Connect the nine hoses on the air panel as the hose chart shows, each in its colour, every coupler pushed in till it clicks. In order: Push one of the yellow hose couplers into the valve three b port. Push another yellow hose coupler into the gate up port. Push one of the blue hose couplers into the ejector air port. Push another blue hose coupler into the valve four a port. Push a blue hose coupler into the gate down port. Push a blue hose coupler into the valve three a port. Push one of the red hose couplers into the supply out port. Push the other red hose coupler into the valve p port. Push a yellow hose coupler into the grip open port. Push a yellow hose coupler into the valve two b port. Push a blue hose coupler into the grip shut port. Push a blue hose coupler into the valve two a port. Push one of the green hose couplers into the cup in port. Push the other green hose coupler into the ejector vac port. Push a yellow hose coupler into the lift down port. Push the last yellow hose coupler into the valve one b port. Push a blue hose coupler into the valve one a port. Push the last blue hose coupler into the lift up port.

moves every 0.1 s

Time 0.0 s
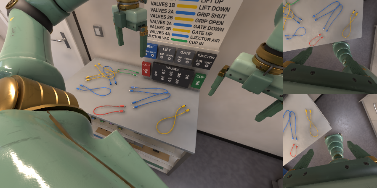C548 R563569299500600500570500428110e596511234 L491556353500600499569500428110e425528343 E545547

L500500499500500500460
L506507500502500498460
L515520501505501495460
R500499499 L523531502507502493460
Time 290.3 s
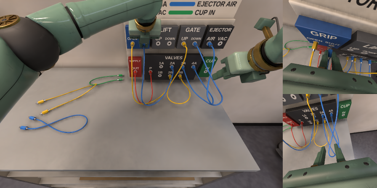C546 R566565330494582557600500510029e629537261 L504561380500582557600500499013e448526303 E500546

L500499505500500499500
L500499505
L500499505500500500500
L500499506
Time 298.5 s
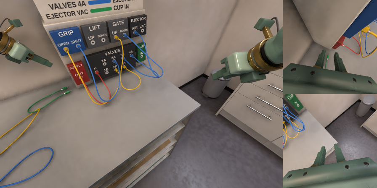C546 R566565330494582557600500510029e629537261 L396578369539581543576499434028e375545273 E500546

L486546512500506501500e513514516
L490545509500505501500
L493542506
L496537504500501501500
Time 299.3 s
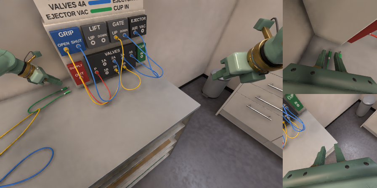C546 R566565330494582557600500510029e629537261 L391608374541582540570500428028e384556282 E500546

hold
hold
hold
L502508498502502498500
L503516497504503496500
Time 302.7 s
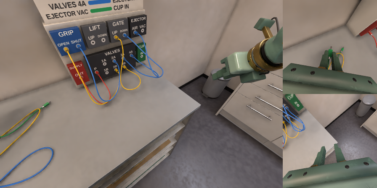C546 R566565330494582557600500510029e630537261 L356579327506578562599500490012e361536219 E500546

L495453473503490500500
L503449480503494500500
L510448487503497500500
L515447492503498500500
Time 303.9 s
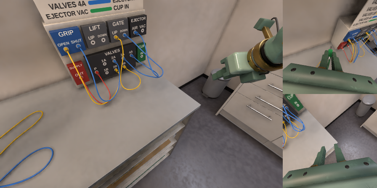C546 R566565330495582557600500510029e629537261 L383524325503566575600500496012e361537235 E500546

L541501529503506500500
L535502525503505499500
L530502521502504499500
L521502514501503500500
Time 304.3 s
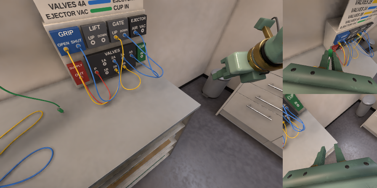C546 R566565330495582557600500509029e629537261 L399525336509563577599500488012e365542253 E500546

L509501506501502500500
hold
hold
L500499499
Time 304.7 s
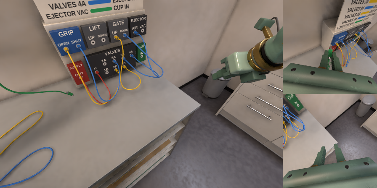C546 R566565330494582557600500510029e630537261 L402525338511563577599500487012e366543255 E500546

hold
hold
hold
hold
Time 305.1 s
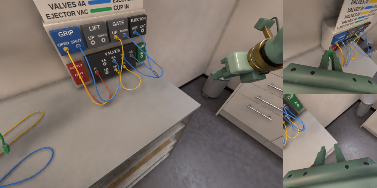C546 R566565330494582557600500510029e629537261 L402525337511563577599500487012e366543255 E500546

hold
hold
hold
hold
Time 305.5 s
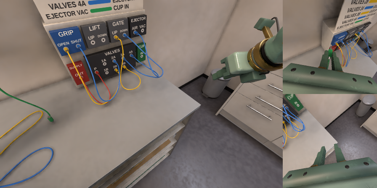C546 R566565330494582557600500510029e629537261 L402525337511563577599500487012e366543255 E500546

hold
hold
hold
hold
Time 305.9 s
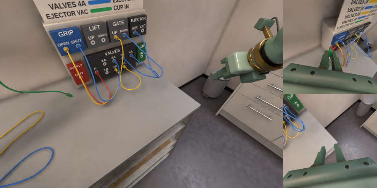C546 R566565330494582557600500510029e629537261 L402525337511563577599500487012e366543255 E500546

hold
hold
hold
hold
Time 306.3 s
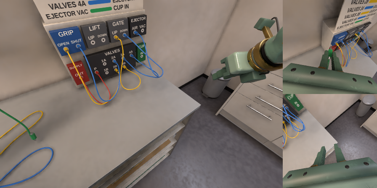C546 R566565330494582557600500510029e629537261 L402525337511563577599500487012e366543255 E500546

hold
hold
hold
hold
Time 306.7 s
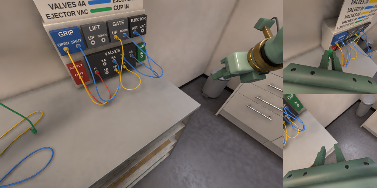C546 R566565330494582557600500510029e629537261 L402525337511563577599500487012e366543255 E500546

hold
hold
hold
hold
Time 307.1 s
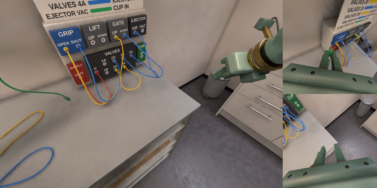C546 R566565330494582557600500510029e629537261 L402525337511563577599500487012e366543255 E500546

hold
hold
hold
hold
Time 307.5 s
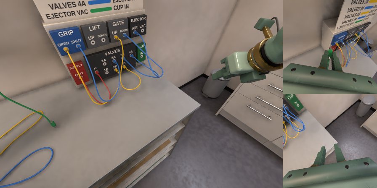C546 R566565330494582557600500510029e629537261 L402525337511563577599500487012e366543255 E500546

hold
hold
hold
hold
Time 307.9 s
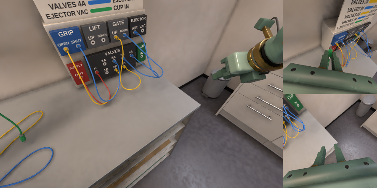C546 R566565330494582557600500510029e629537261 L402525337511563577599500487012e366543255 E500546

hold
hold
hold
hold
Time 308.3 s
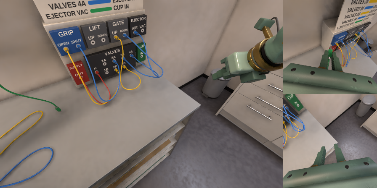C546 R566565330494582557600500510029e629537261 L402525337511563577599500487012e366543255 E500546

hold
hold
hold
hold
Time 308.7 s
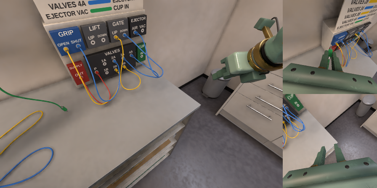C546 R566565330494582557600500510029e629537261 L402525337511563577599500487012e366543255 E500546

hold
hold
hold
hold
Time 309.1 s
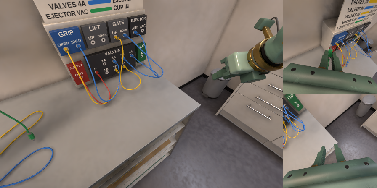C546 R566565330494582557600500510029e629537261 L402525337511563577599500487012e366543255 E500546

hold
hold
hold
hold
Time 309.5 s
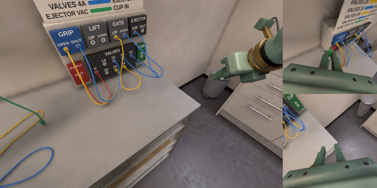C546 R566565330494582557600500510029e629537261 L402525337511563577599500487012e366543255 E500546

hold
L502500501 B500500502
L505500503500501500500 B500501504
L508499505 B499502507
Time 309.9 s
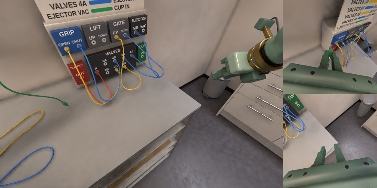C546 R566565330494582557600500510029e629537261 L403525338511563577599500486012e366543256 E500546

L511499507500502500500 B499502509
L513499508500503500500 B499502511
L517500510500503500500 B498502514
L519500511500503500500e510504520 B498503516
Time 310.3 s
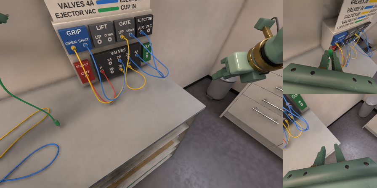C546 R566565330494582557600500510029e629537261 L409525342514563576598500483012e369543262 E500546

L520499512501503500500 B498504518
L521500514501504500500 B498504519
L524499514500504500500 B498503521
L526499513500504500500 B498503522
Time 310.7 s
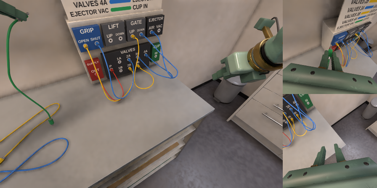C546 R566565330495582557600500510029e630537261 L418525348518563576597500477012e375544272 E500546

L527499513500505500500 B498504522
L527499513501505500500 B498505523
L527499513501504500500 B498505523
L528499513500505500500 B497504523
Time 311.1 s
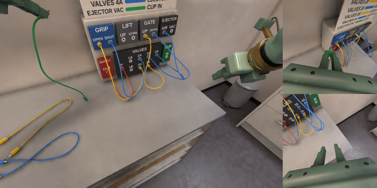C546 R566565330495582557600500510029e630537261 L431525354523563574596500470012e382544281 E500546

L528499512500505500500 B497504522
L527499510500504500500e518502517 B498504521
L524500509501504500500 B498504520
L524500509500504500500 B498503519
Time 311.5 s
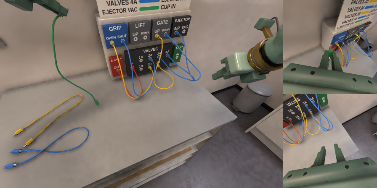C546 R566565330495582557600500509029e629537262 L441525359527563573594500465012e388544287 E500546

L522499507500503500500 B498503518
L520498506501503500500 B499503516
L516499505501503499500 B499503513
L514500505500502500500 B499502511
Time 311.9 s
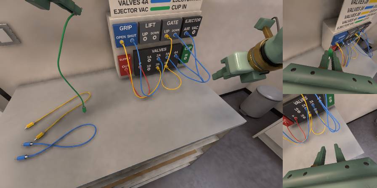C546 R566565330495582557600500510029e629537261 L451525362532563571591500459012e395543292 E500546

L512499503500501500500 B499501509
L509498501500501500500 B499501507
L505500500 B499501504
L502500500500501500500
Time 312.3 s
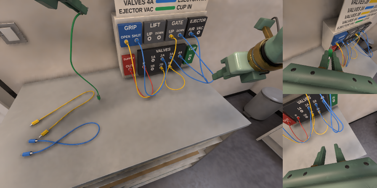C546 R566565330495582557600500510029e629537261 L455525363533563571591500458012e398543294 E500546

L504500501 B500501502
L507499502500501500500 B500501504
L508499502500501500500 B500501506
L512499502500502500500 B500502509
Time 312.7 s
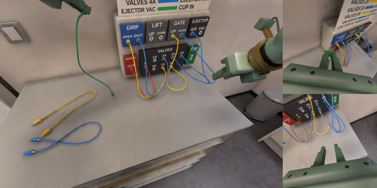C546 R566565330494582557600500510029e629537261 L458525364534563570590500457012e400543295 E500546

L516499503500503500500 B500502511
L518499504500503500500 B499503514
L522499504501503500500 B499504516
L523499503501503500500 B499504517
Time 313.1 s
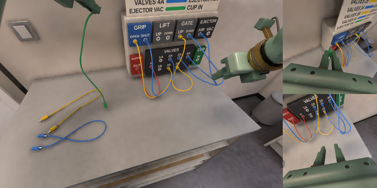C546 R566565330494582557600500510029e629537261 L466525366537563568588500452012e405542298 E500546

L526500504500504500500e520501509 B499504519
L528499504500505499500 B500504521
L529499504500504499500 B500504522
L530500504500504500500 B499505522
